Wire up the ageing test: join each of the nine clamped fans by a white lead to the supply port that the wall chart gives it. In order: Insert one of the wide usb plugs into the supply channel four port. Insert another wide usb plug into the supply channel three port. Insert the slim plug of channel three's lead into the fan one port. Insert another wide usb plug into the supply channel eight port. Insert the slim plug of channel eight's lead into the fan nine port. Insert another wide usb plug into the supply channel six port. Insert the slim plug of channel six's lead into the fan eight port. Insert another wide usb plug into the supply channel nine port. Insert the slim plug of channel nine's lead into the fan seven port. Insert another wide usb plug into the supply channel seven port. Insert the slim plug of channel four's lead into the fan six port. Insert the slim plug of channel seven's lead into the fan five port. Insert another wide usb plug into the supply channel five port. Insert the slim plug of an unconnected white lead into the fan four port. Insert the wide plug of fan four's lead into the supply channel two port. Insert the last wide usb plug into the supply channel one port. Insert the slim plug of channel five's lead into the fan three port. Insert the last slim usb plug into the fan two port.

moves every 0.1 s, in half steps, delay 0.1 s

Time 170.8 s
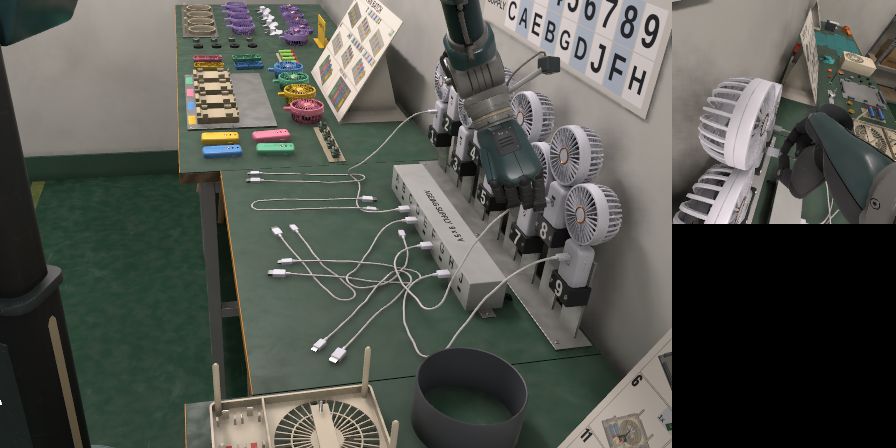C530 R578619473539591514511510401000t516538607i519552608m506545563r490543556l479541551e519512452

R514492505i504484489l500500501
R516492505t504517489i504484488r500499501
R518492506
Rt504518488i504483487
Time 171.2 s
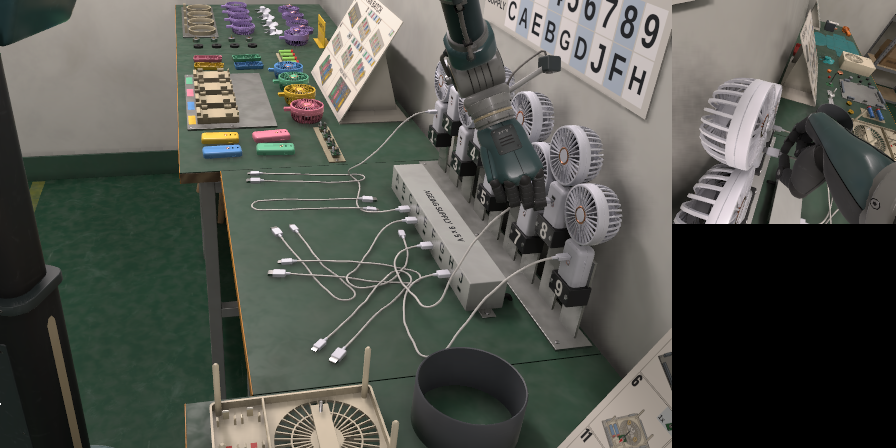C530 R578619473539591514511510401000t516538607i519552609m506545565r490542558l478541552e519513452

R518494506
Rt504519487i504482486
hold
Rt504520486i504481485r500501499
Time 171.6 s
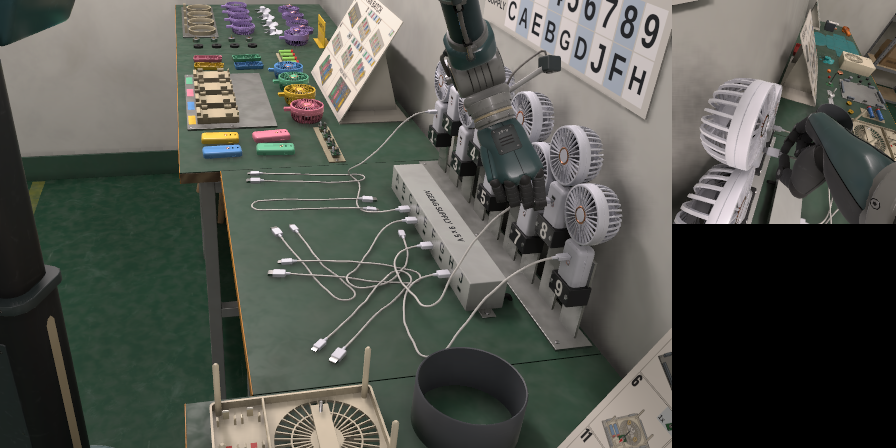C530 R578619473539591514511510401000t516538607i519552608m506545565r490542557l478541552e519513452

hold
Rt505521485i505480484m500500499
R512494503
R506494499
R498496496t505522484i505479483l500500499
R492496495t505523483i505478482r500500499
R488496497501498494500
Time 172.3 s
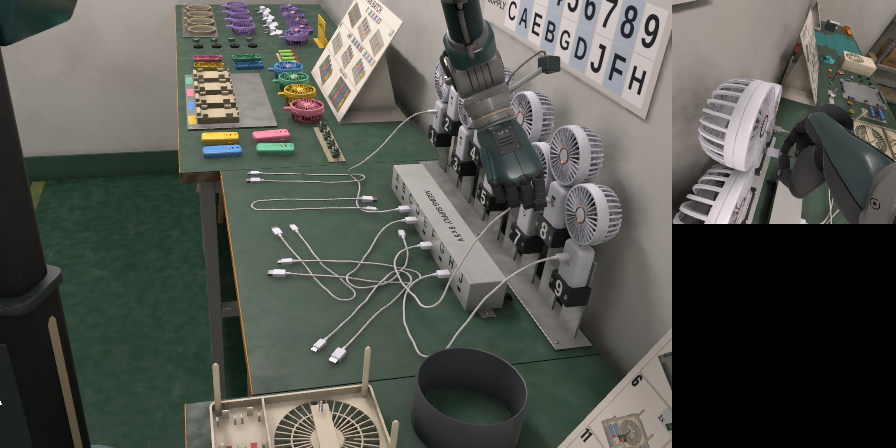C530 R578619473540591514511510401000t516538607i519552608m507545564r490543557l478541552e519512452

R484494499501498488500t505524481i505478481m500500499
R478496496502498482500t505523483i505479483r500501499
R472498496502496478500t504519487i504483486m500501498r500501498l500501499
R476500496502496482500t503515491i503486490m500501498l500501498
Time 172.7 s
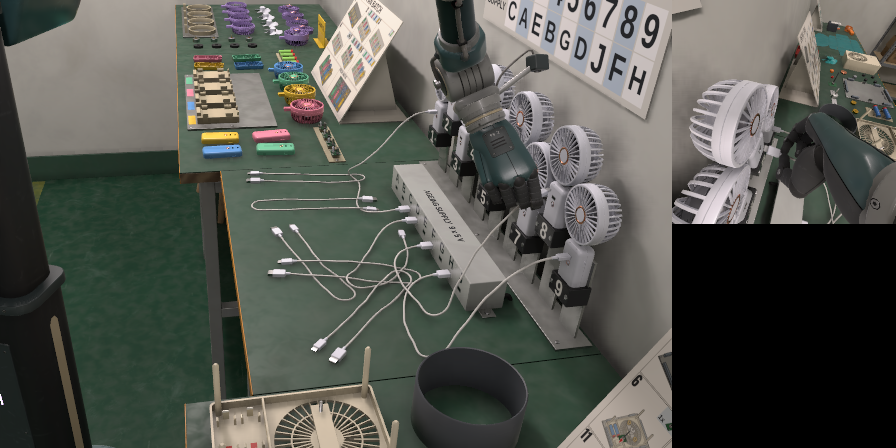C530 R576618473547587515513510401000t516539607i519551608m507545563r490543556l478541551e519510452

R484500499501498488500t503511494i502489493l500501499
R492500499501500494500t502508495i501492495m500499501r500500501l501500501
Rt502507496i501493496m500499503r500499502l501499502
Rt501506496i499494496m500499504r500499503l501498503
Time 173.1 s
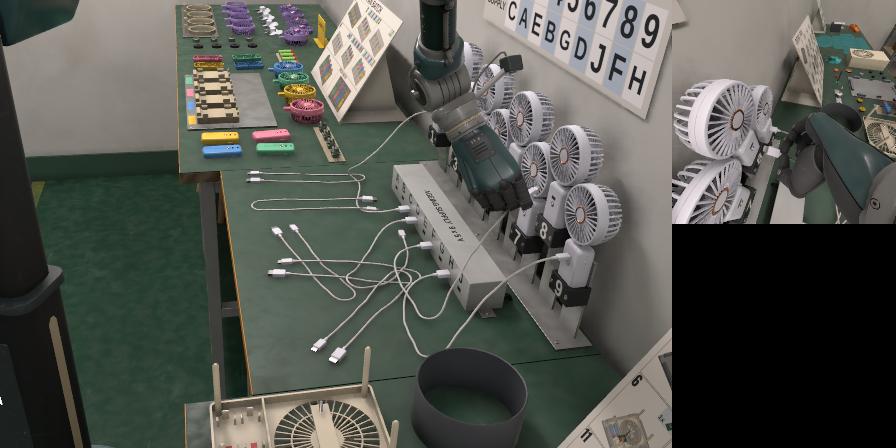C530 R573618472555582517516509402000t517538607i521551609m507545562r490543555l478542550e519510452

Rt501506497i498495497m500499504r500499503l501498503
hold
Rt502507496i501494496m500500502r500499502
Rt502508496
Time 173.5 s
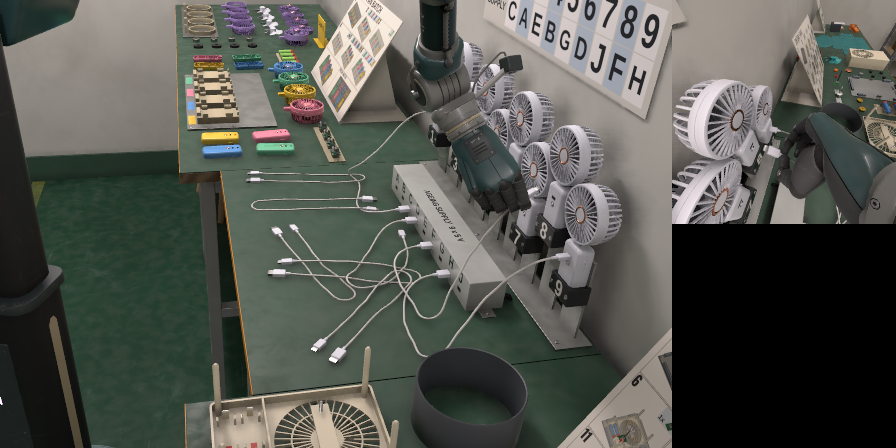C530 R573618472555582517516509402000t516538607i519551609m507544567r490542559l479540554e519510452

R494498498500500502500i502493495
R486498495499500510500t503509495i502492495r500500499
R475498492496502518500t502510495i501492494m500500499r500501499
R461498489495504530500
R453500488495506538500t503511494i502490493m500500498r500501499l500501499
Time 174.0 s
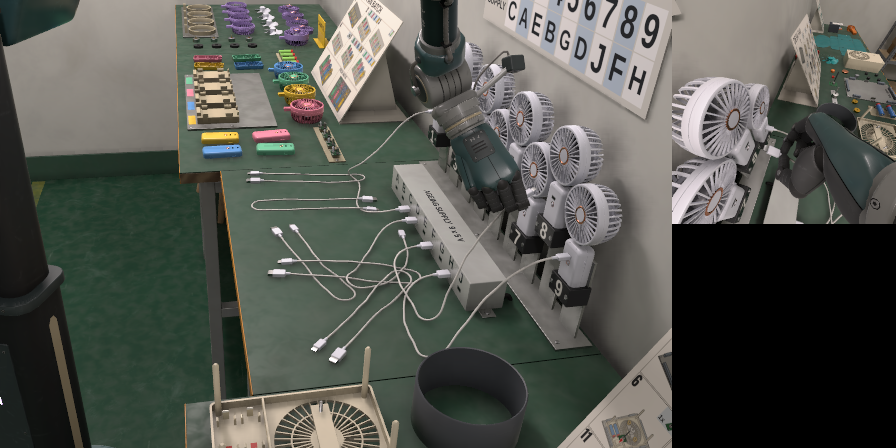C530 R571618471549586515515509402000t516538607i519551608m507544567r490541559l479540554e519508452

R451500488494506542500
R453500488495504540500t503512493
R463498491495504532500i502489492m500500499r500500499l500500499
R472500494498502522500t503513493i502488492r500500498
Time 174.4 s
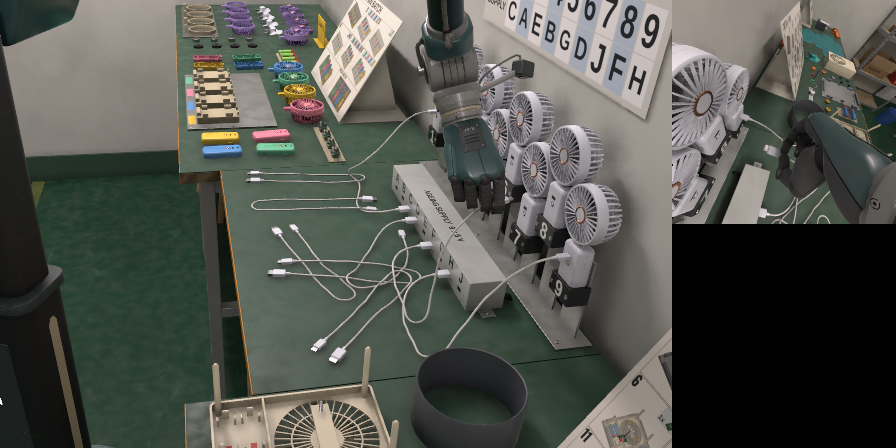C530 R561619469526596511509509401000t516538607i520551608m507544565r490542559l478541553e518504451

R486500497499500512500m500501498l500501499
Rr499501498l500501499
Rt503513492
hold
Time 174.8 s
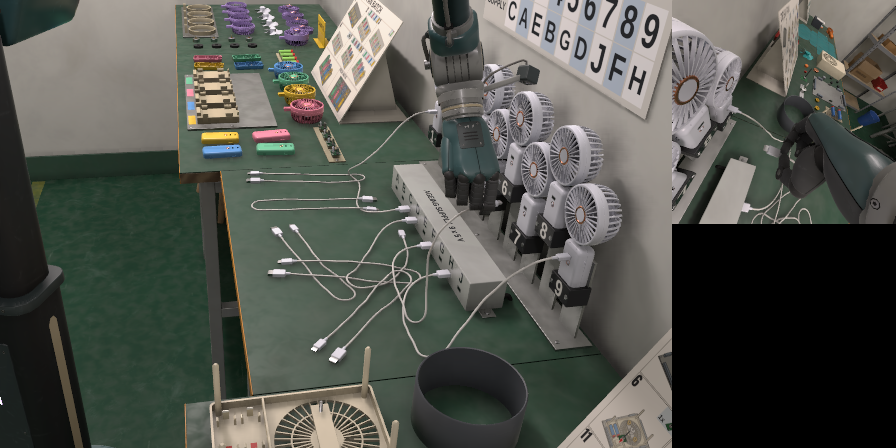C530 R556619468513599509507508401000t516538607i519551609m507545564r490542557l478541552e518503451

R502498500t503512493i502489492m500500499
R516500503t503511494i502490493
R534500507500502500500t503510495i502491494
R557498513t503509495i502492494
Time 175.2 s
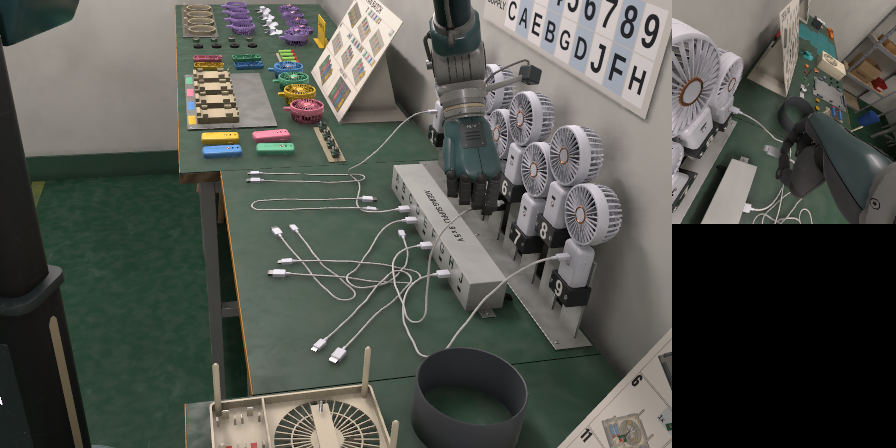C530 R558619468513599509507508401000t516538607i519551609m507545563r489543556l478542551e518504451

R569498518i502492495
R561500517
R545498512500500498500t503510495i502491494
R528496506t503510494
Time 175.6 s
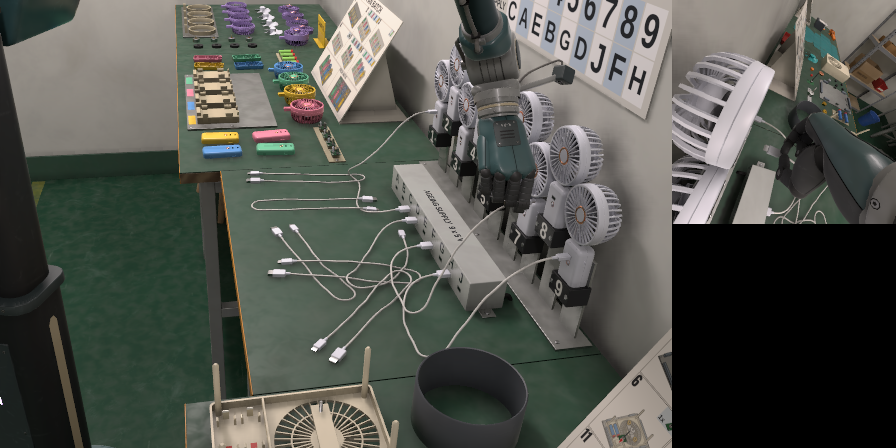C530 R571620471512599509506508400000t516538607i519551609m507545562r489543556l478542551e520513452

R514498501t503508496i502493495
R506498499
R504498500t502508496
R504498500i497494496
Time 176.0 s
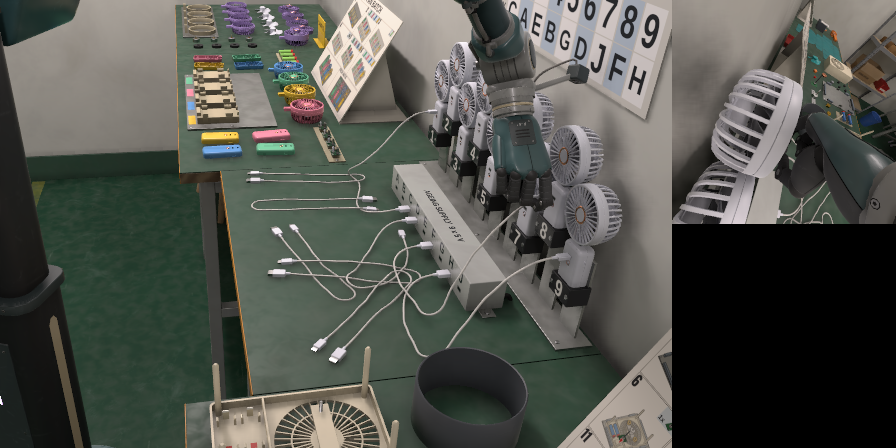C530 R576619472513599509506508400000t517538607i523551608m507545562r489543556l478542551e520516452

R502498500
R502498500
R502498500
R500498500
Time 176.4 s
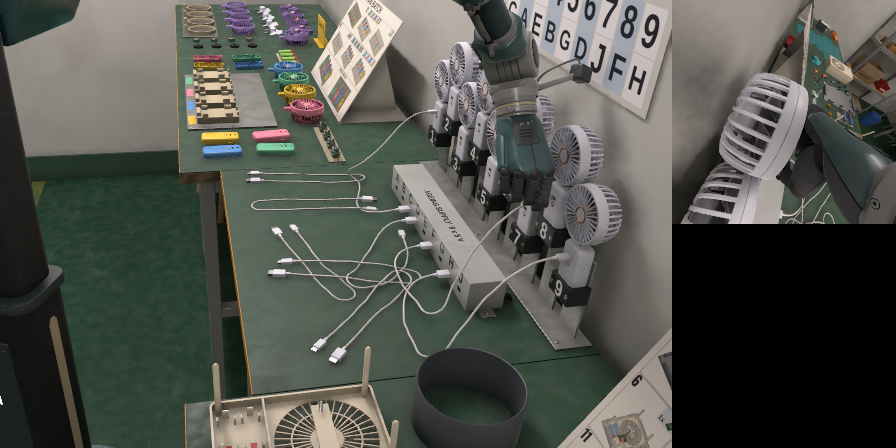C530 R577619473513599509506508400000t515538607i519551609m507545562r489543556l478542551e520517452

R500498500
R500496502
R502492502
R504492500i502492495
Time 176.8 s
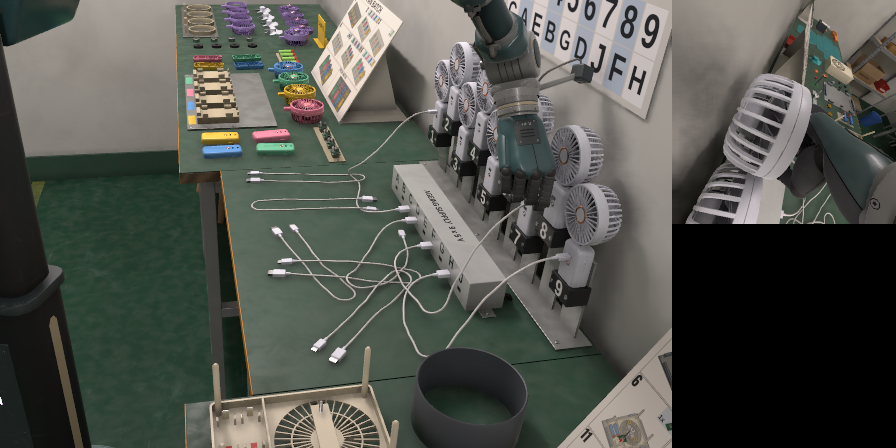C530 R578619473513599509506508400000t515538607i519552609m507545562r489543556l478542551e520518452

R506492501t503510495i502491494
R504492500t503511494i502490493
R504492498502502496500t504512493i503488492
R504494498503502486500t504513492i503487491
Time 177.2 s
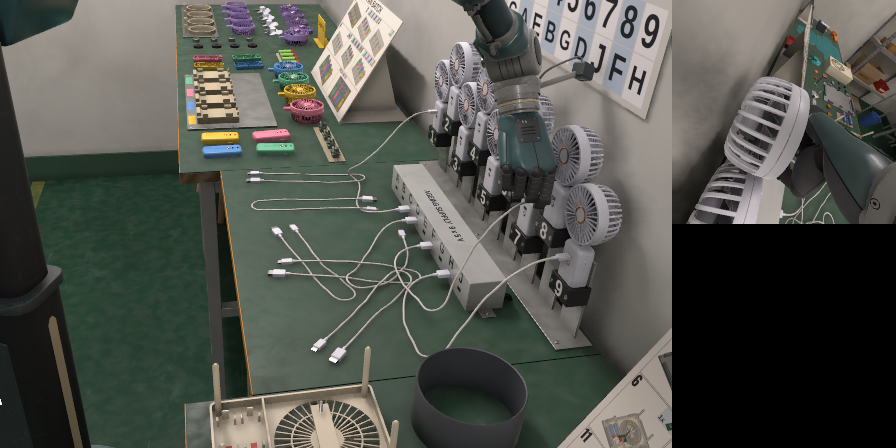C530 R578618473513599509506508400000t515539607i519552609m507545562r489543556l478542551e520518452

R502496500504502476500
R502496500506504472500t505514491i503487490
R502496500506504472500
R502496500506504472500
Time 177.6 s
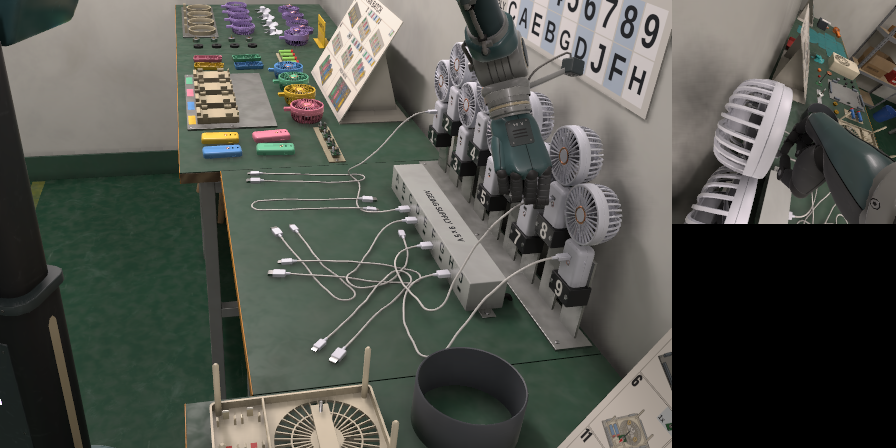C530 R578618473526596511505510401000t514539607i519552609m507545562r489543556l478542551e520514452

R502496502504504476500
R502496500503502486500
hold
hold
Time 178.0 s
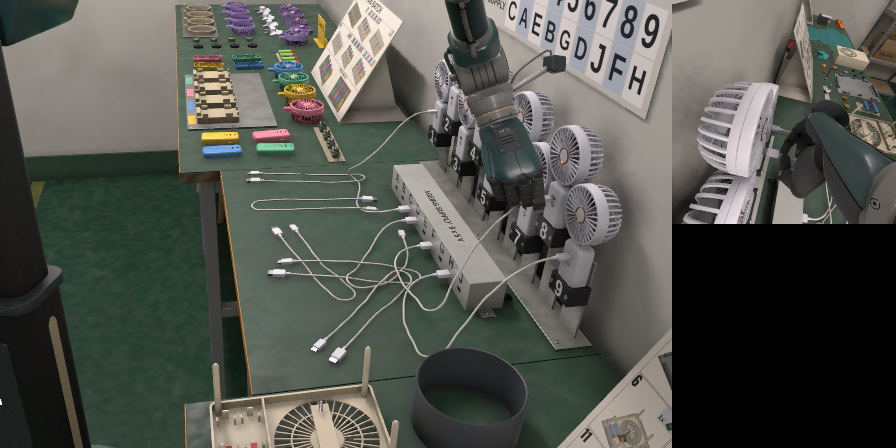C530 R578619473540591513505512401000t514539607i519552609m507545562r489543556l478542551e519512452

hold
hold
hold
hold
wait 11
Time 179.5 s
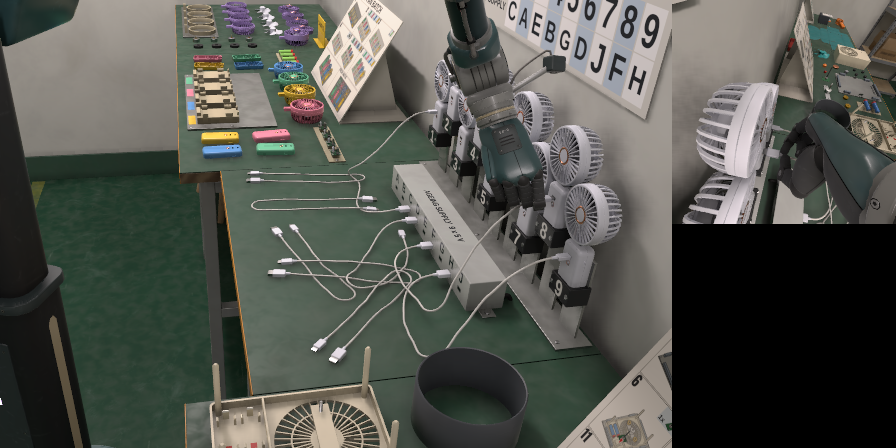C530 R578619473540591514505513401000t514538607i519552608m507545562r489543556l478542551e519512452

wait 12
R504492500t505517489i503485489
R504492502t507523482i505479482m500500501
R508490505t507525481i505478481
R513490507
R517490507500500496500
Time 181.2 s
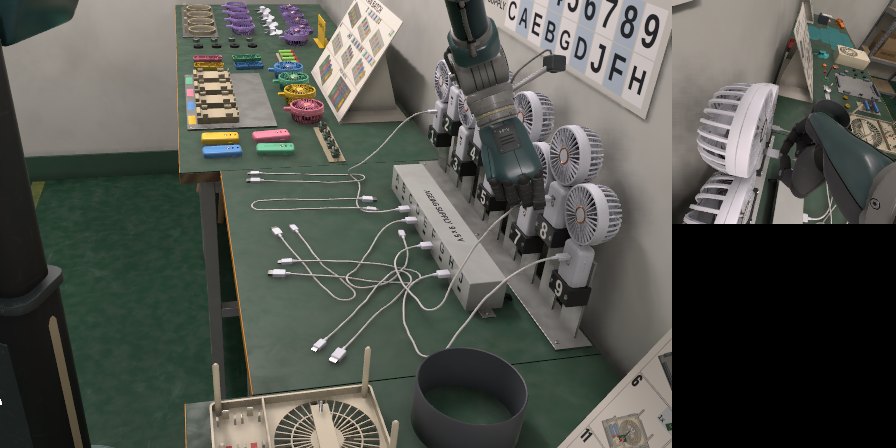C530 R578618473540591514505513401000t514539607i519552608m507545563r489543556l478542551e519512452

R521490510
R523492510
R523492510500500498500
R519494510
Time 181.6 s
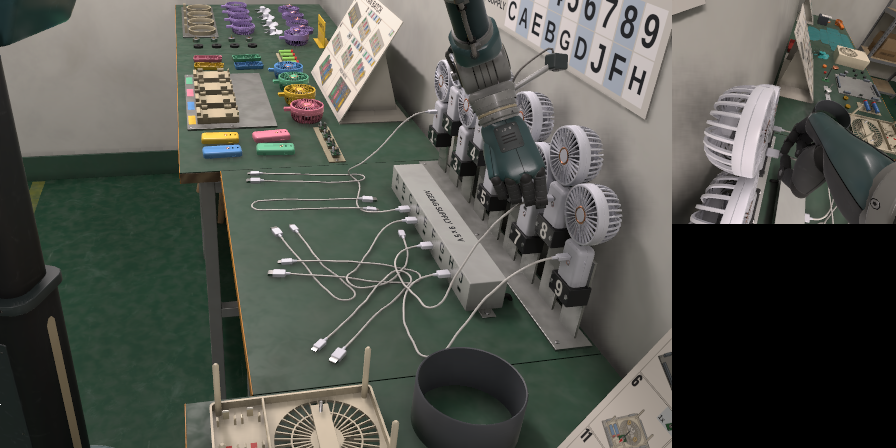C530 R579618473540590513504513401000t514539607i519552609m507545563r489543556l478542551e520513452

hold
R519494512
hold
R519492512
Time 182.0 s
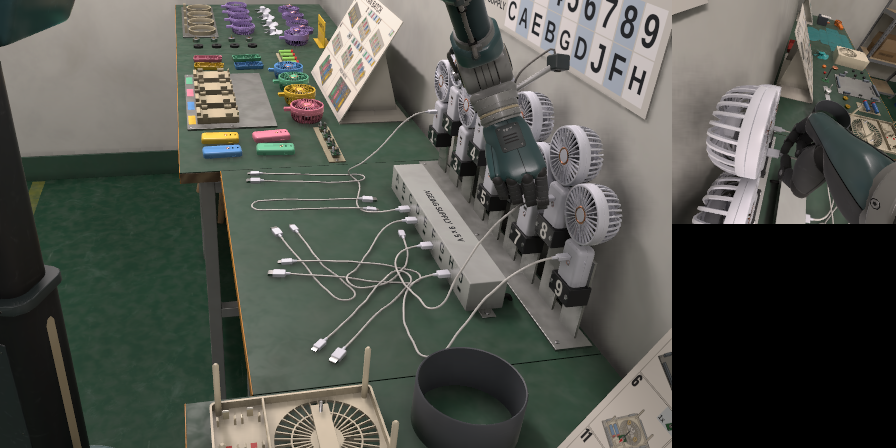C530 R580618473540591513504512401000t513539607i519552609m507545563r489543556l478542551e520514452

hold
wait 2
R507492509t507521484i505479483r500500501
R498492506t506510493i502491492m500498503r500500503l500500501
R496492506t504495498i499507498m500499508r500498505l500499504
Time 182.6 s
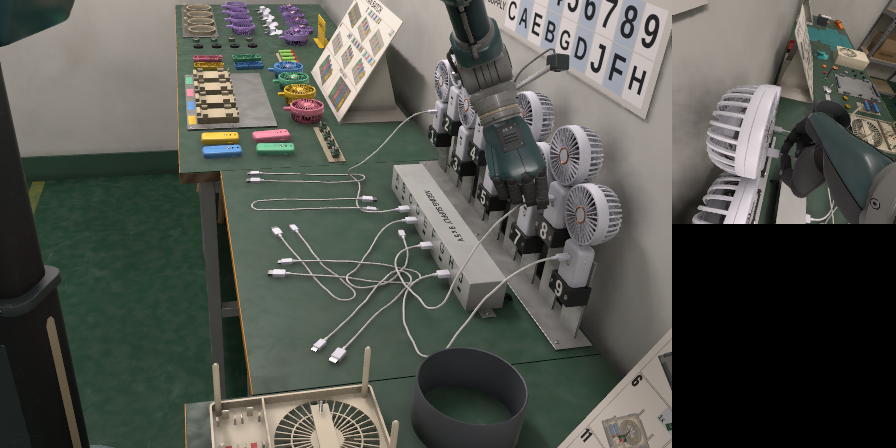C530 R580618473541591513504512401000t513540607i519552609m507545563r489543556l478542551e520514452

Rt504489500i498513499m499499509r500498508l501498505
Rt503487502i498513500
R494492501t502491502i499507501m500500503r500499504
R490486497t500498499i500501500m500500502l500500502
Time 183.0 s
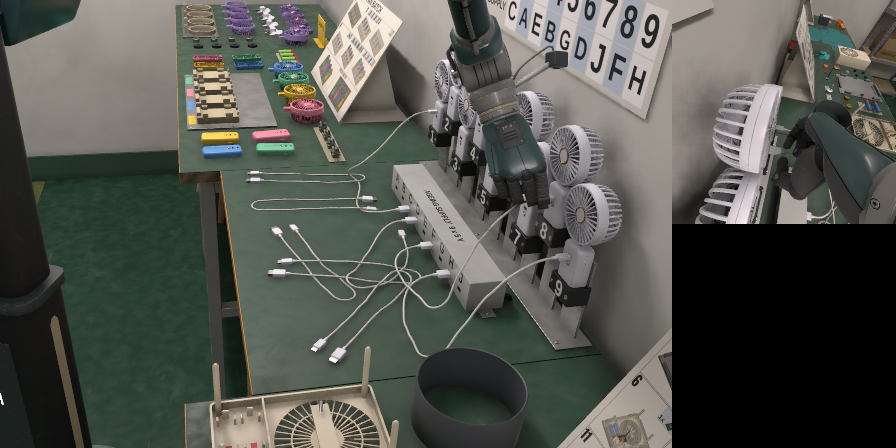C530 R580617475541590513505512401008t517530607i518564607m506543572r490541564l478540556e520512452

R482478494500502500500i500499500
R455480486500514502500l500500502
R424488474498528504500
R399502463497540508500e495484492
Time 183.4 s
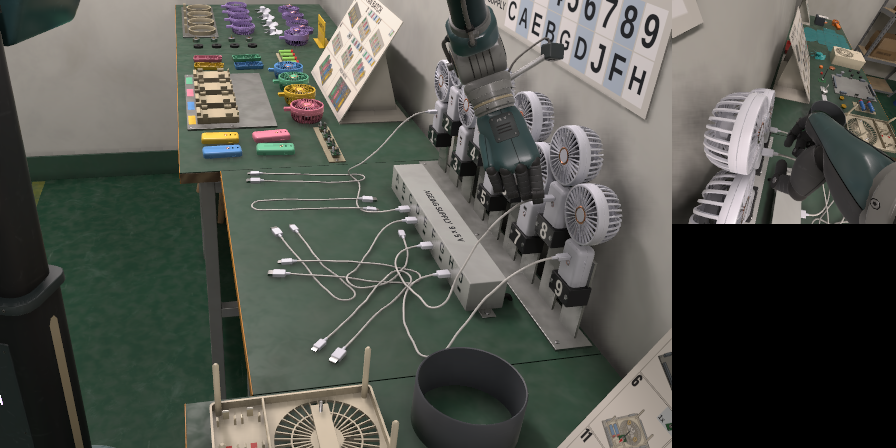C530 R576614473541590512500513401011t518528606i518566608m506543574r490540566l478540558e519507452

R385514456499546508500t500502500i500497500l501499501
R379520454499552510500i500497499
R378524452499556510500t501510497i502491496m500500498r500500498l501500498
R385534454501564512500t500502500i500499500m500501500r501500500l501500500
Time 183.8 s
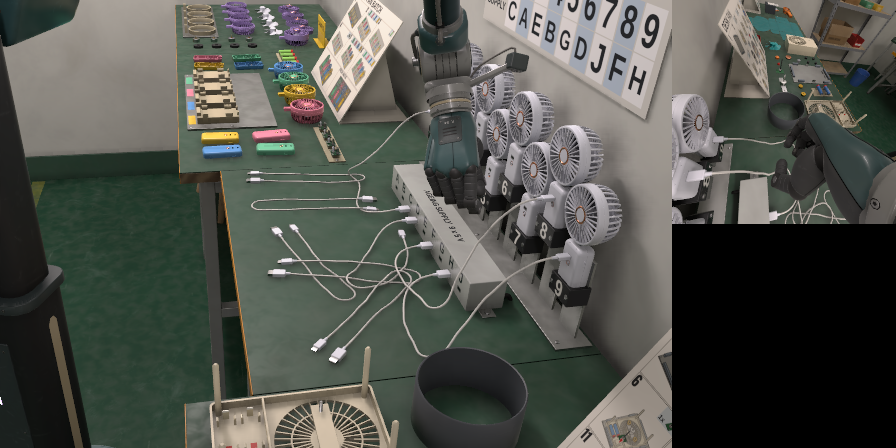C530 R553616464538593498468511406009t518530606i518564608m506543574r490540566l479539560e517503451

R395542457503572514500t500506498i501494498m500500499r500500499l500500499
R415550465507578515500t499497502i499503502m500500501r500500501l500500501
R432554470509580513500
R448558474509582511500
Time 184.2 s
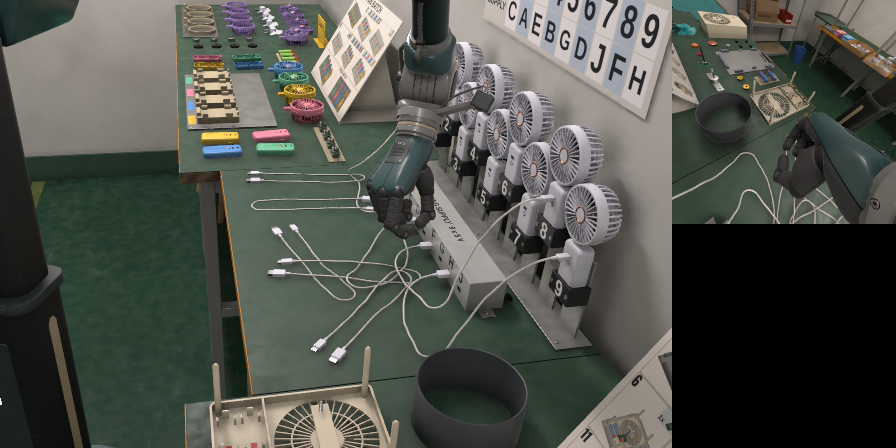C530 R530625455524596484425508434000t518536605i519559606m506543573r490540565l479539559e518506450

R458558478511580511500
R462558479513580509500
R463560481514580505500
R463564481514578503500
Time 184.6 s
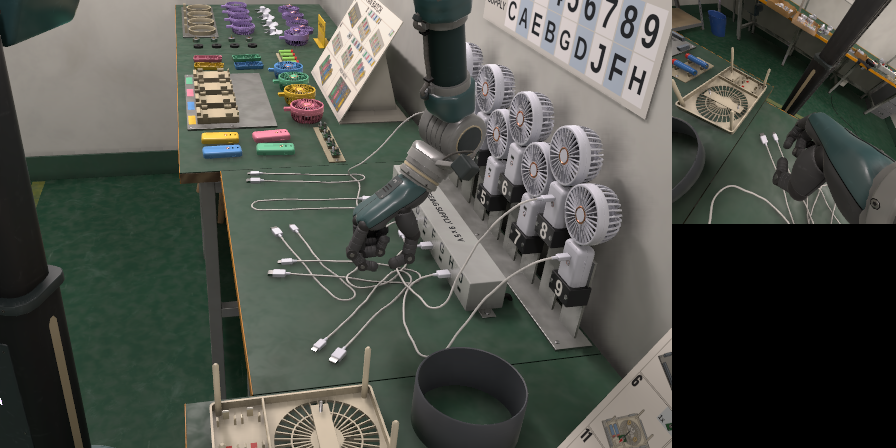C530 R520638449506598483401504488006t517532607i518562608m506543574r490540566l479539559e519514449

R465566481514574501500
R473572484512560499500
R481578488510546499500
R486566495506526499500
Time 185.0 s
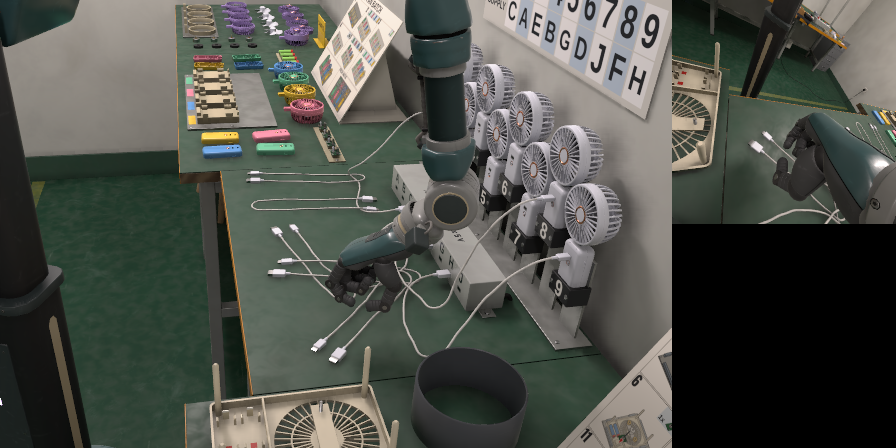C530 R513652446497600491408501539006t517532607i518562608m506543574r490540566l479539559e520526449

R492546499
R498524504
hold
hold
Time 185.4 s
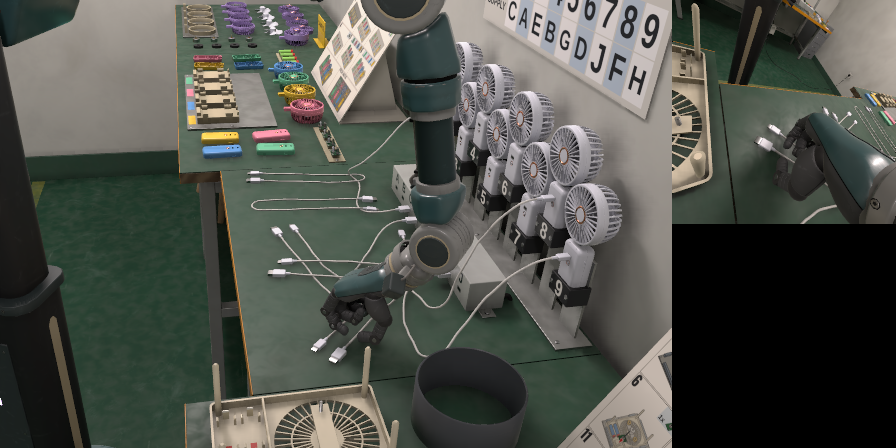C530 R512663445496600494413500550006t517532607i518562608m506543574r490540566l479539559e518537450

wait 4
R498500502
hold
hold
hold
R496498500500504500500
R494500496500510500500
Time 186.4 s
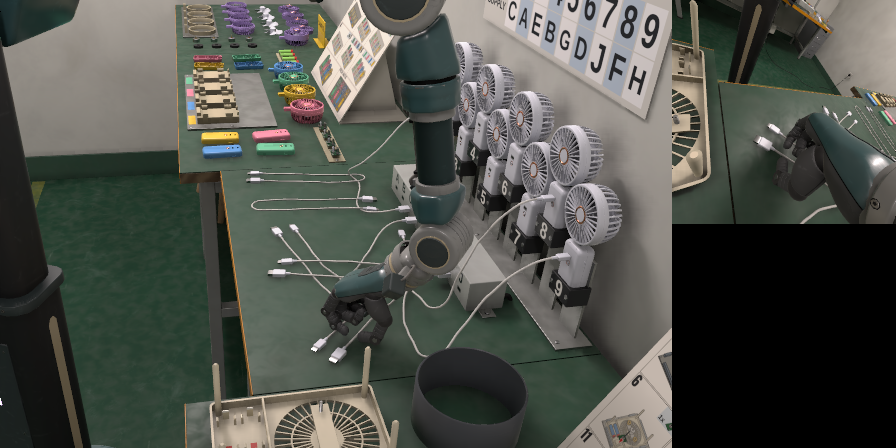C530 R512664445497600494413500549006t517532607i518562608m506543574r490540566l479539559e518538450

R493500493500514500500
R491502491500516500500
R491502493500516500500
R491502493500516500500
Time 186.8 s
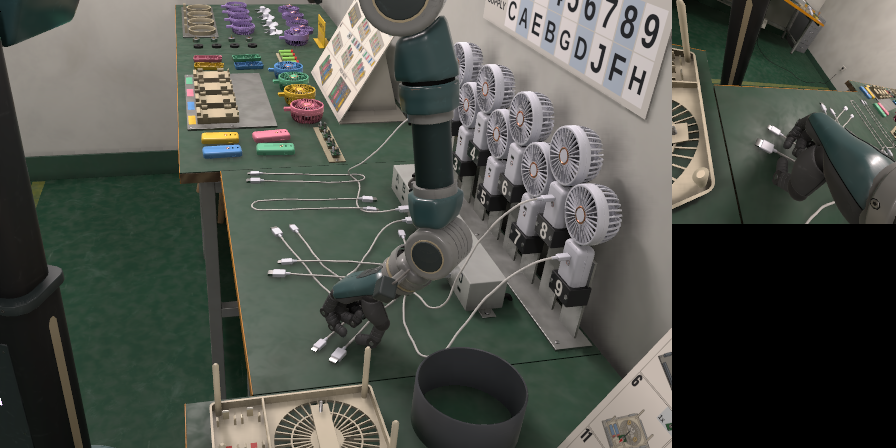C530 R511664444496600494418500557006t517532607i518562608m506543574r490540566l479539559e518538449

R491502493500516500500
R491502493500516500500
R492502495500514500500
R494506501
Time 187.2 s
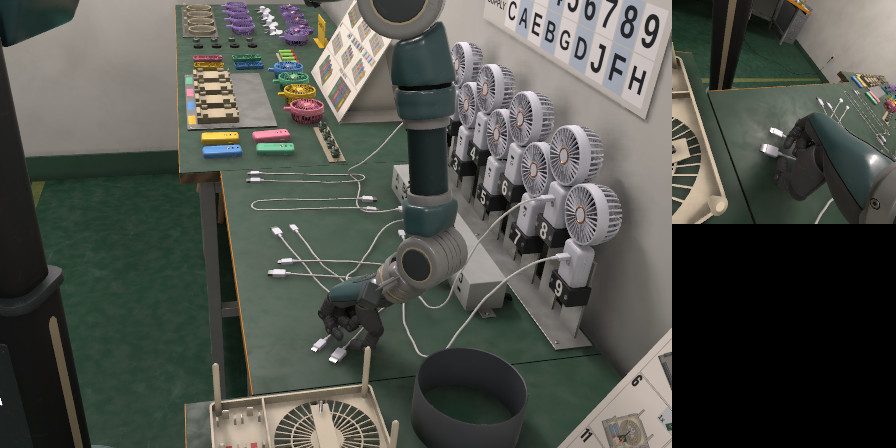C530 R509665442495600495426500567006t517532607i518562608m506543574r490540566l479539559e518539448

R496508506
R497508508
R497508508
R497508508
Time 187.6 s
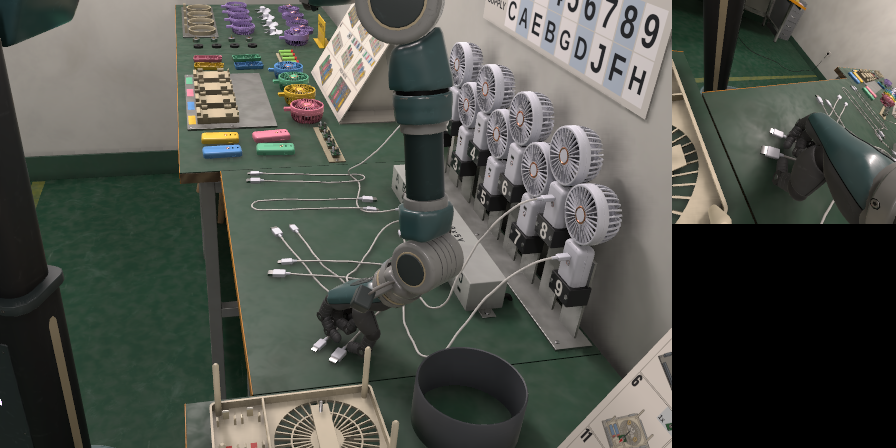C530 R509666443495600495428500569006t517532607i518562608m506543574r490540566l479539559e517541448

R498506506
R498506506
R498506506
R498506506
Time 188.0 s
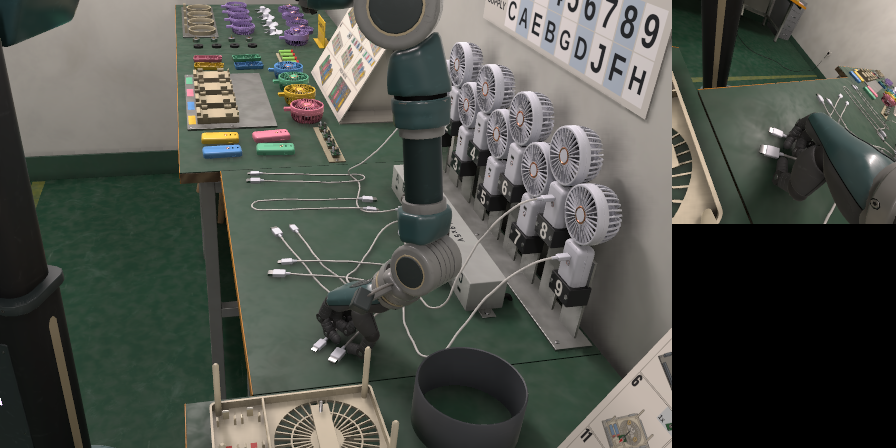C530 R509668444495600495428500569006t517532607i518562608m506543574r490540566l479539559e517542449

R498506506
R498498500
Ri500500501
hold
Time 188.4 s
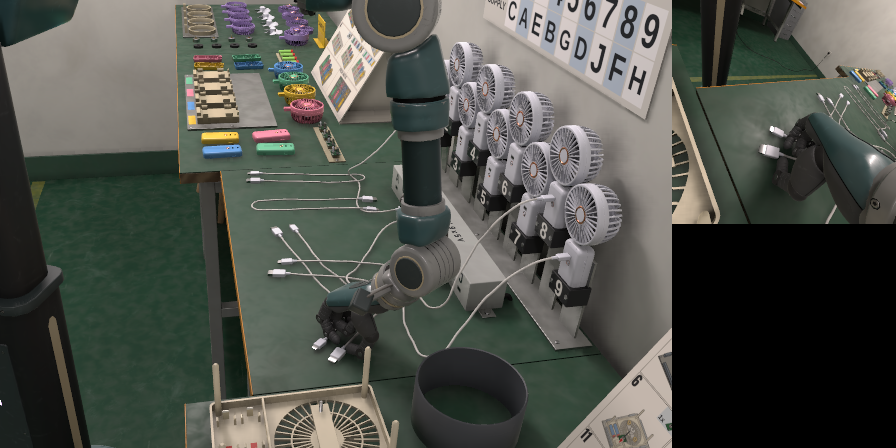C530 R509668445495600495428500569006t517532606i518562607m506543574r490540566l479539559e517543449

hold
hold
hold
hold
R498500502t500503500i500497500
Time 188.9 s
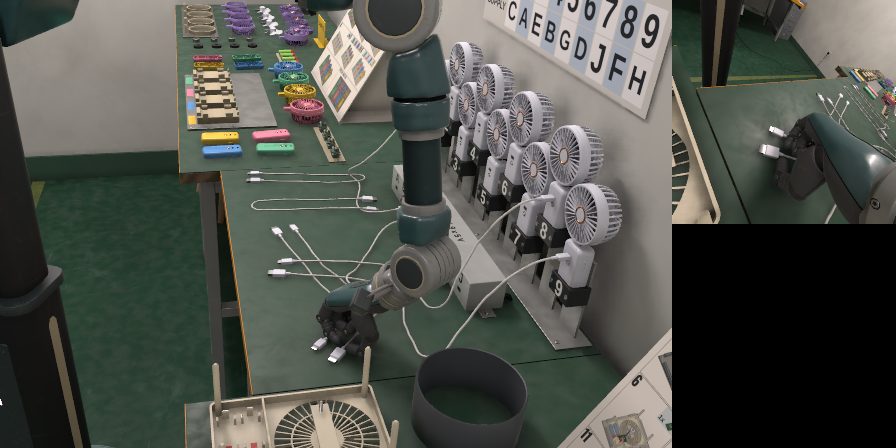C530 R509668445495600495428500569006t517532607i518562608m506543574r490540566l479539559e517543449

Rt500505500i500495500
Ri500495500
Ri501495500
Ri501494500
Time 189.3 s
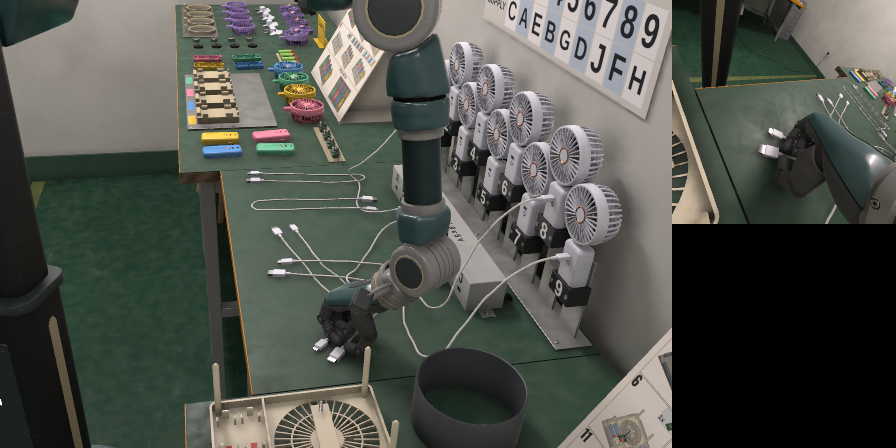C530 R508668445495600495428500569000t517536607i518558608m506543574r490540566l479539559e517543449

Rt500501500
Rt500502500i500494499
Rt500503500i500495499
Rt500499500i501495499
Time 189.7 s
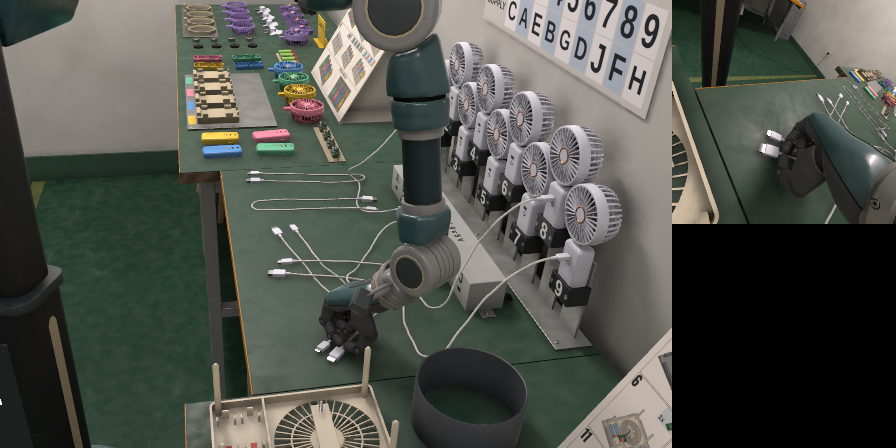C530 R509668445495600495428500569000t517538607i519553608m506543574r490540566l479539559e517542449

R500494498t501504497i501495497
R498486498t501505497m500500499r500500499l500500499
R498480500i501496497m500500498r500500498
R498476502l500500498
